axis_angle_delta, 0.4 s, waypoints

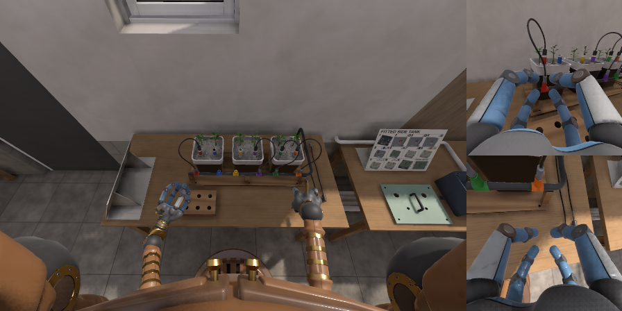R 465 -368 145, 53 -25 -81, -69 -68 -24, 41, tips 0 -30 179, 30 0 179, 0 31 179, -30 0 179. L 502 266 191, 93 -35 8, -29 -61 74, 36, tips 0 28 179, 28 0 179, 0 -28 179, -28 0 179. Base. Head 0 57. Camera 100 0 1116, 54 0 -84, 0 -100 0

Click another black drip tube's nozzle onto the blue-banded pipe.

right position: 5.0 -13.8 -5.3; rotation: 0.44 0.89 0.15 26.4; gripper: 4.1; thumb: 0.0 0.0 0.0; index: 0.0 0.0 0.0; middle: 0.0 0.0 0.0; ring: 0.0 0.1 0.0
left position: 0.1 0.0 0.0; rotation: -0.37 -0.92 0.07 0.2; gripper: 3.6; thumb: 0.0 0.0 0.0; index: 0.0 0.0 0.0; middle: 0.0 0.0 0.0; ring: 0.0 0.0 0.0
base: 0.0 0.0 0.0
